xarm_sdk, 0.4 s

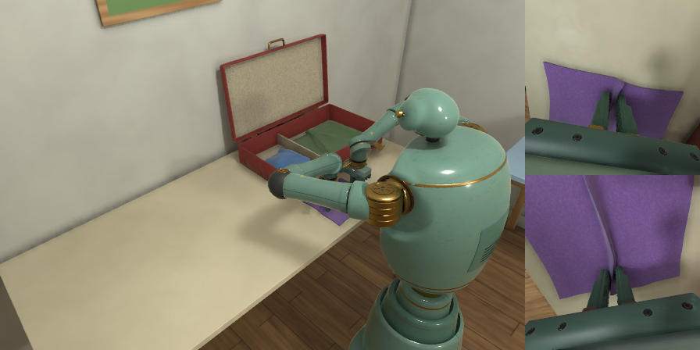R 427 -117 16, 1 -1 -100, 100 -2 1, 12. L 429 60 16, 1 0 -100, 100 -3 1, 12. Base. Camera -349 1022 1037, 63 -52 -57, -66 -75 -4
right.set_servo_cartesian([427.5, -116.8, 15.6, 179.7, 0.6, 89.1])
right.set_gripper_position(96)
left.set_servo_cartesian([428.7, 59.9, 15.7, 179.7, -0.2, 88.5])
left.set_gripper_position(92)
base.move(0.0, 0.0, 0.0)

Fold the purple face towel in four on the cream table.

right.set_servo_cartesian([427.7, -116.8, 12.5, 179.7, 0.6, 89.1])
right.set_gripper_position(54)
left.set_servo_cartesian([428.7, 60.6, 12.2, 180.1, -0.4, 88.5])
left.set_gripper_position(51)
base.move(-0.1, -0.1, 0.0)
